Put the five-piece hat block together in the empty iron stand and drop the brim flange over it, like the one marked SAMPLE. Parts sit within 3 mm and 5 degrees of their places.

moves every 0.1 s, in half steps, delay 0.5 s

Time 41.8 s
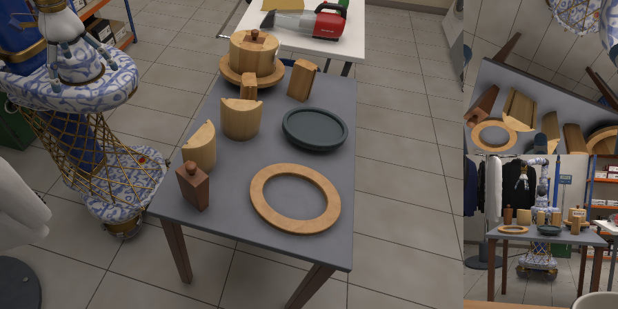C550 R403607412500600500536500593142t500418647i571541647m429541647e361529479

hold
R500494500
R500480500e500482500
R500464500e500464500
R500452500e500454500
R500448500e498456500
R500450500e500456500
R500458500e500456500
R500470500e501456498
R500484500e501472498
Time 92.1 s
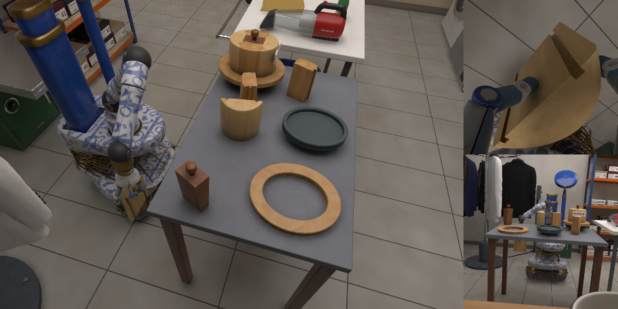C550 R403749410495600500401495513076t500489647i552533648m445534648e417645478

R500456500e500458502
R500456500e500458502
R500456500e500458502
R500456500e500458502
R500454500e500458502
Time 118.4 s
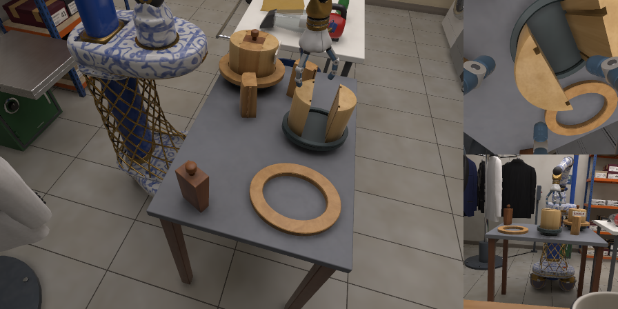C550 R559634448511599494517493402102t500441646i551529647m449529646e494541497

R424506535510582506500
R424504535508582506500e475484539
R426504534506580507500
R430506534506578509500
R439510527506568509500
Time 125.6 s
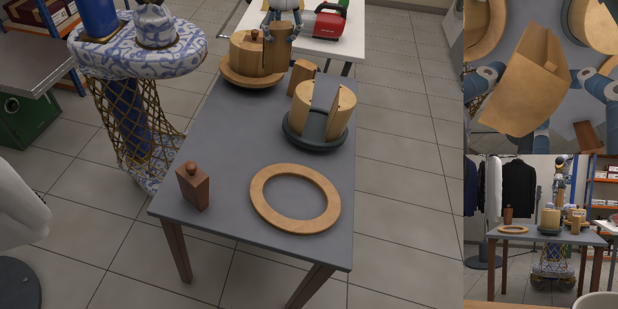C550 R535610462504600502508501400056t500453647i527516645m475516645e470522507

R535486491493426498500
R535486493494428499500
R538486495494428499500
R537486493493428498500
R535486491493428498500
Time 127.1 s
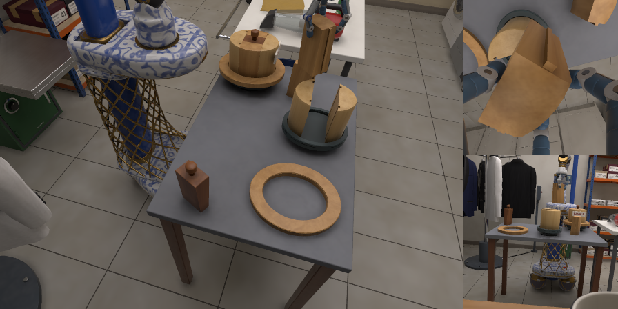C550 R565600456509600497586494551056t500453647i527516645m475516644e487534493

R512550497496472499500e511512503
R504544499498488499500
R500524502
R498506500
hold
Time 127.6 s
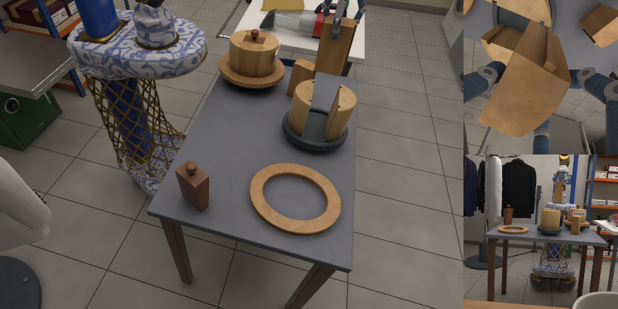C550 R575600455510599496538500592056t500453647i527516645m475516644e493542487

hold
R498504500498500500500
R496510499498500499500
R496512499498500499500
R496510499
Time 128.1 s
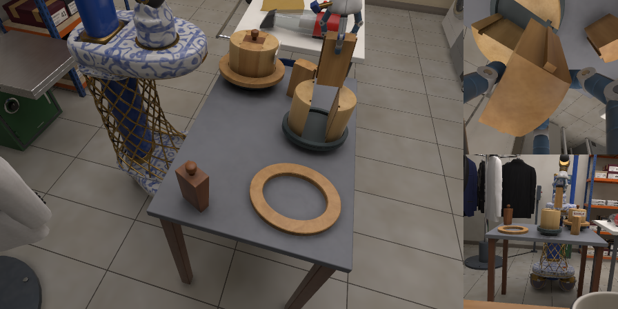C550 R577609454511599495525502597056t500453647i527516645m474516645e494544488

R498510500
R498508500
R494504501
R494502501
R500502500500500502500
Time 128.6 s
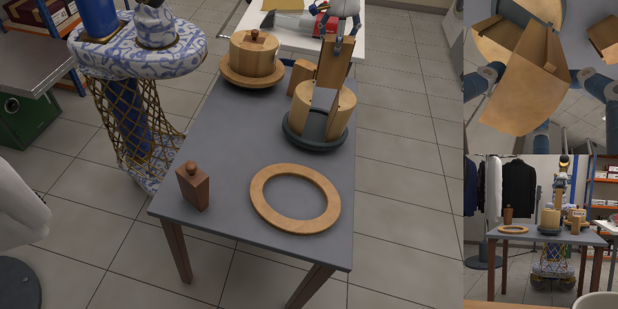C550 R576611454512599494525503597056t500453647i527516645m474516645e494543488

R506502499501500506500
R510504498502500508500
R510504498502500508500
hold
hold
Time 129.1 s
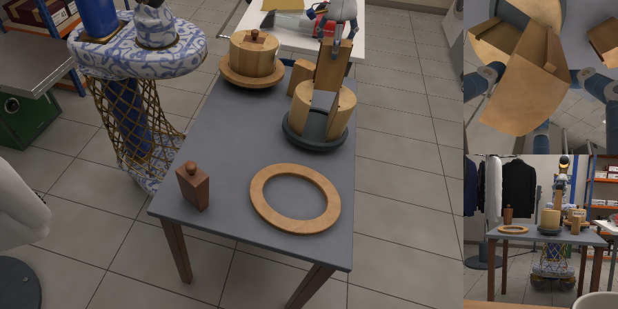C550 R575614454512599494525503597056t500453647i527516645m474516645e493543489

hold
hold
hold
R502510500
R504526499500498502500
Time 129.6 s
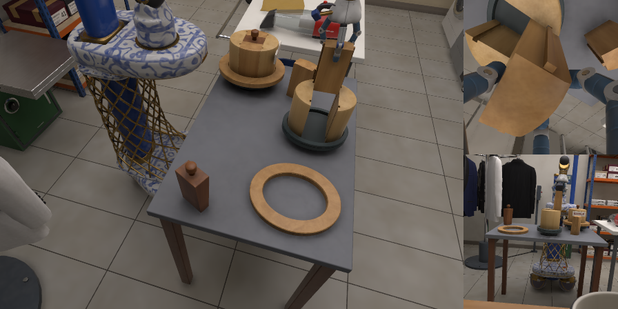C550 R577616454506600496525503597056t500453647i527516645m474516645e498549487

R504536499501498504500
R502540500
R500552500
R498566500
R498572500
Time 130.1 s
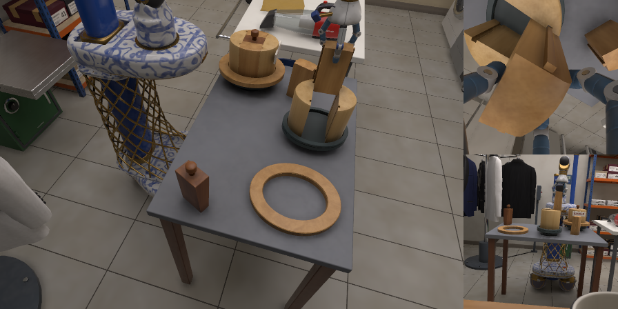C550 R577617454506600496525503597056t500453647i527516645m474516645e498549487

R498572500i495482496m505482495
R498568500
R500558500
R498542500
R498528500
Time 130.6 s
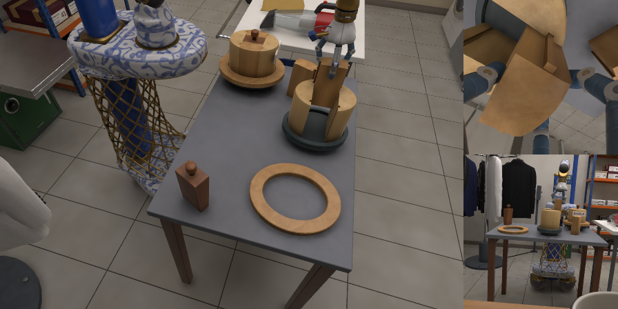C550 R578632453505600496524502597056t500453647i527516645m474516645e501554486

R498522500
R500518500
R500510500
hold
hold
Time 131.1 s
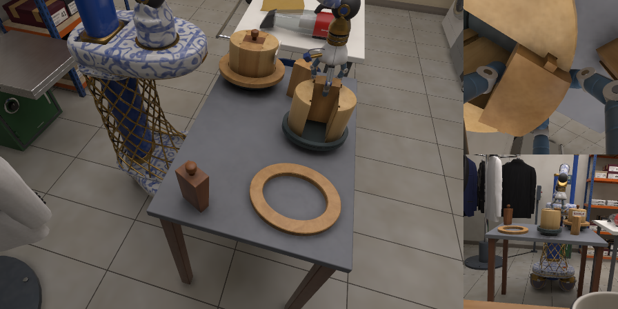C550 R578648453505600496524502597056t500453647i527516646m474516645e504559485

hold
Rt500522495i494489497m507490497
Rt500508499i499495499m501495499
R500500500t500499500i501500500m499500500
R500498500t500499500i502500500m499500500
Rt500499500i502501500m498501500
R500494500t500499500i503501500m498501500
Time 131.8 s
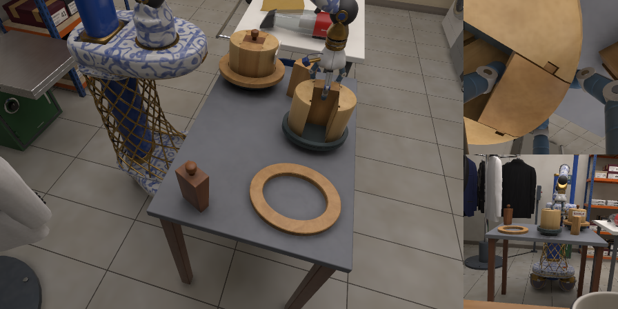C550 R578651453505600496524503597057t500452647i526517645m474516645e504560485

R500480500t500495500i507503500m493503500
R500462502500502500500t500489500i517508501m483509501
R498438511500504502500t500488500i519510501m481510501
R496424528503508503500t500493500
R492444570506520507500t500499500m492504500
R488480610511532510500t500503500e501478555
R487502633512540514500t500504500
R488506635510540516500t500504500
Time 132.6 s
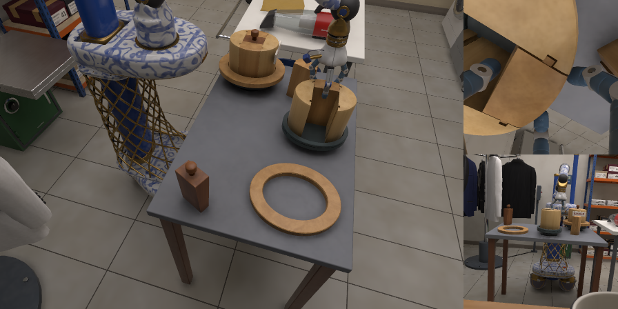C550 R578647454505600496525503597075t500444647i535521646m466520646e504559485

R487510623510536514500t500503500
R488516604507530513500
R492528568506520509500
R496538534503510505500
R498528509
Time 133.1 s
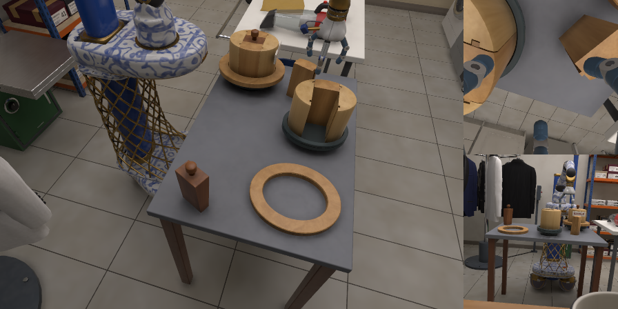C550 R575636475498600502545499589099t500440647i549528647m451528647e502552496

hold
hold
hold
R500518500
R500538500
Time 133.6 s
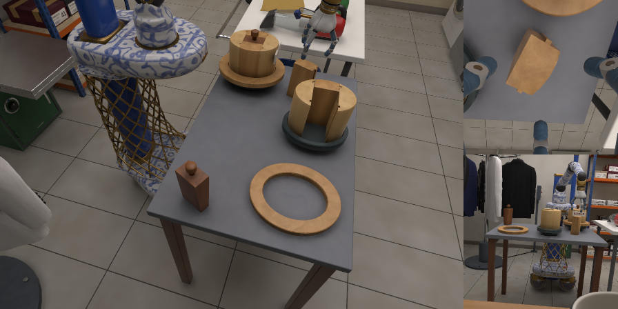C550 R573642497490599508565500576098t500443647i549529647m451528647e504554505

R500546498
R500546498
R500546500
R500542500
R500538500
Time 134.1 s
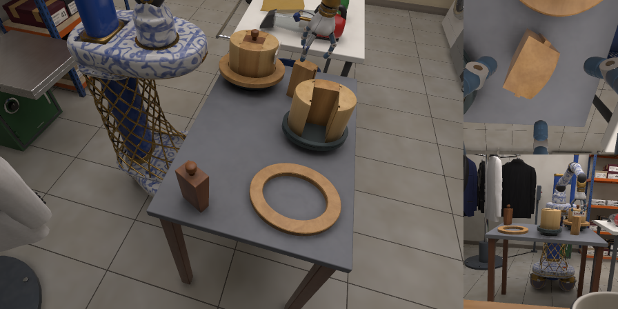C550 R573645498490599509565500576098t500443647i549529647m451528647e504555505

R500532500
R500520500
hold
R498500500
hold
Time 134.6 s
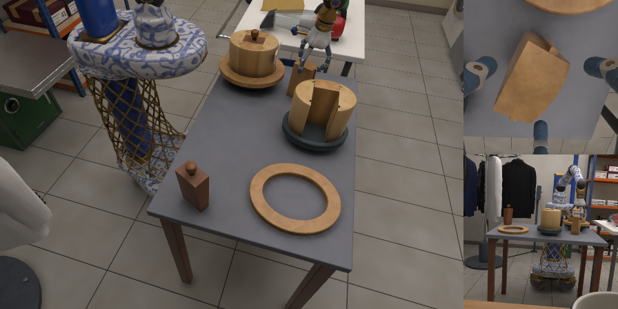C550 R573657497489599508565500576098t500443647i549529647m451528647e507560504

Rt500502500i498498500m502499500
Rt500508500i493495500m507496500
Rt500511500i490494500m510494500
Rt500509500i489494500m510494500
Rt500508500i489494500m510494500
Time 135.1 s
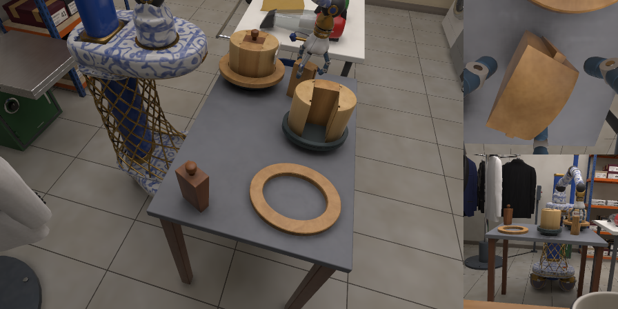C550 R573662497490599509565500576098t500443647i549529647m451528647e508562504

Rt500511500i490494500m510494500
Rt500511500i496497500m505498500
Rt500504499i495497499m505497499
Rt500512497i484490495m515490495
Rt500520493i474483489m525483489
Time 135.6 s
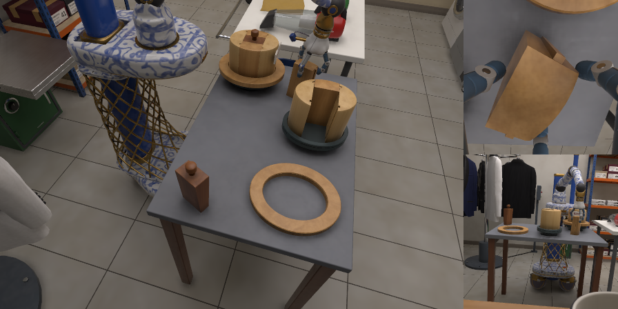C550 R573662497490599508565500576077t500453647i540523647m460523647e508562504

R500498500t500524493i474482489m525483489
R500496500t500525492i481482490m520483491
R500492500t500525493i489483493m511483494
R500486500i490481494m509482495
R500478500i491481494
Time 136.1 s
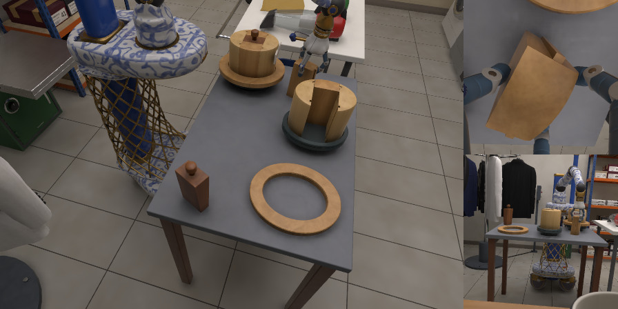C550 R573662498490599508565500576062t500457647i531521646m469520646e508562504

R500464500i492480494m509481494
R500448500
R500432498i492480494m507481494
R500424498e483470508
R500432500i494481494m505482495
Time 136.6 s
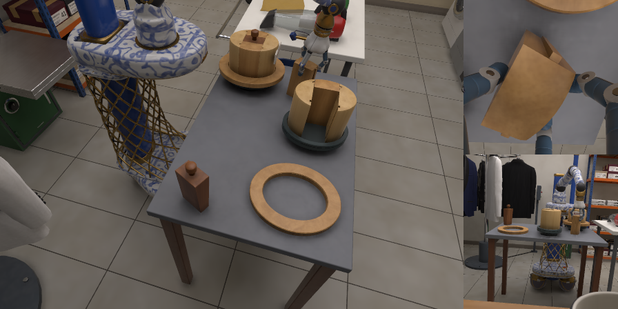C550 R573660498490599509565500576054t500455647i523519644m476519644e508562504

R499450502
R500474500i495480494m504482495
R500490498
Ri496480495m503481496
hold
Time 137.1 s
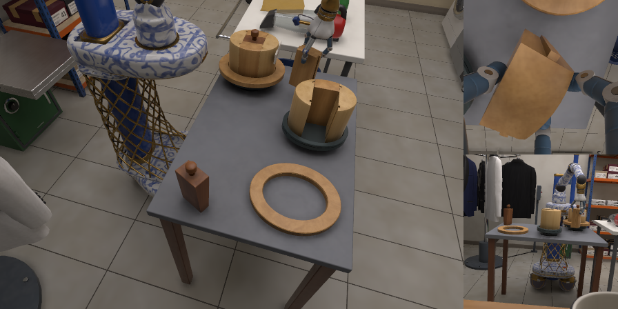C550 R573645497490599509565500576054t500454647i523517645m476517644e505555505

R500492500
R500472500i497480495m503481495
R500444500
R499412496500504500500
R500390490498510500500
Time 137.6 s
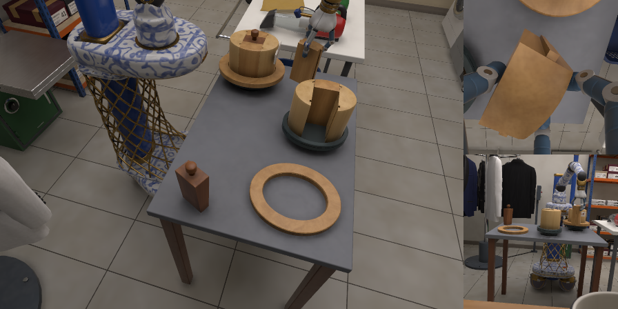C550 R573641497490599509565500576054t500453647i524517645m476516645e503553505

R498384474496526501500
R495392456494544499500
R494422440494560499500
R494456432493570498500
R495480427493574498500
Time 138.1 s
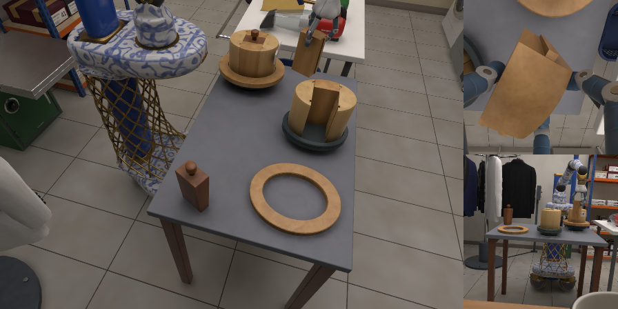C550 R573627497490599509566500575054t500452647i524516645m476516645e501549505

R494488425493576498500
R493492428495576497500
R492494426495574495500
R493492428495574495500e499500488
R493490428497574495500e501504487
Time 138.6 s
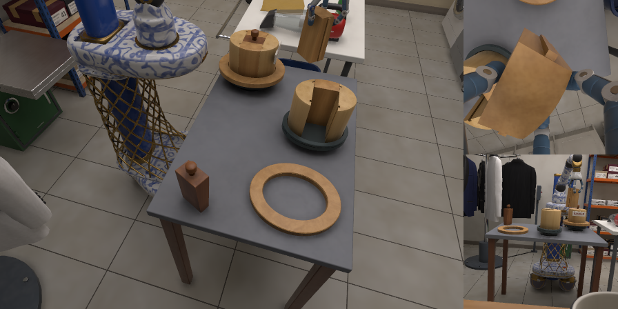C550 R572607483496600507594502535054t500452647i524516645m476515645e497544501

R495492427499576494500e502506481
R494492425501576494500e501506477
R493492428502574493500e503506477
R492492426502574493500e502510473
R493492428502574491500
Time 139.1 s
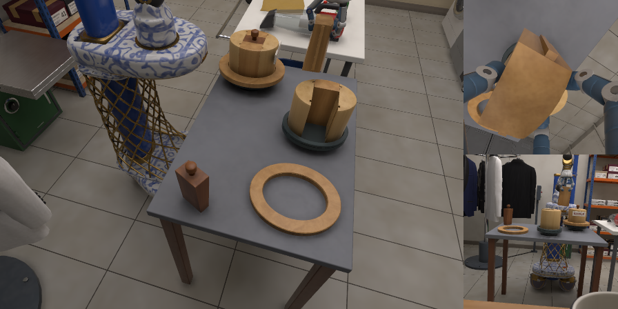C550 R570605464503600503594499466054t500452647i524516645m476515645e495543496

R492490426504574491500
R493490428506576490500
R493494428508574490500
R494498434508568490500
R495504444506558492500
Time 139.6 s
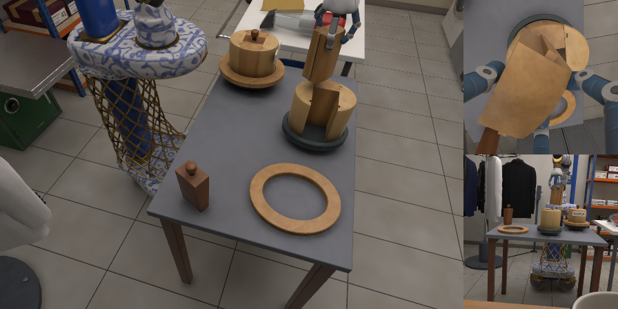C550 R569604444510600501550496413054t500452647i524516645m476515645e496545490

R495520464505538495500t500529492i497482495m502483495
R498532482501518498500
R499524494
hold
hold
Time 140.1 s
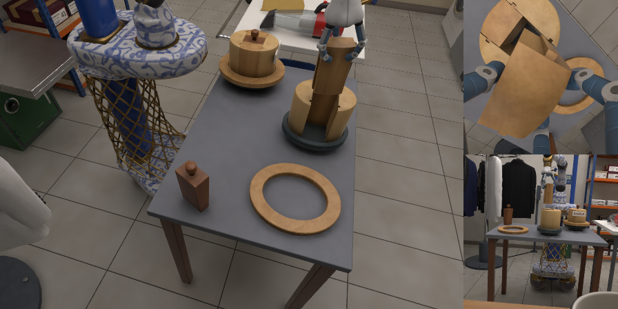C550 R568603425517598498486500401054t500452647i524516645m475515645e496549481

hold
hold
R499506502501500498500
R497514503
R498514500
